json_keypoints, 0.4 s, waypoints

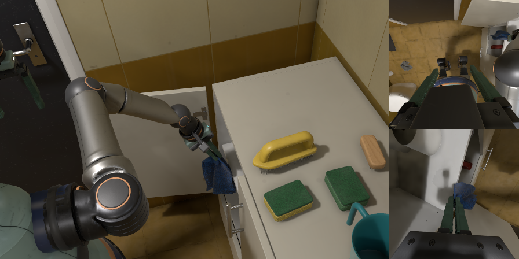R 399 -479 679, -1 -41 -91, -16 90 -40, 4. L 346 -37 1084, 0 0 -100, 0 -100 0, 80. Camera -378 -351 1686, 67 -6 -74, -21 -97 -11
{"right": {"points": [399.5, -430.0, 788.5, 400.5, -489.7, 683.7, 396.7, -468.0, 674.1]}, "left": {"points": [345.9, -36.9, 1204.1, 345.9, -87.0, 1084.2, 345.7, 13.0, 1084.1]}}

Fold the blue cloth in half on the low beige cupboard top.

{"right": {"points": [401.8, -429.5, 800.5, 402.9, -484.2, 693.1, 399.5, -463.7, 685.0]}, "left": {"points": [345.9, -37.0, 1204.1, 345.8, -87.2, 1084.1, 345.7, 12.8, 1084.0]}}
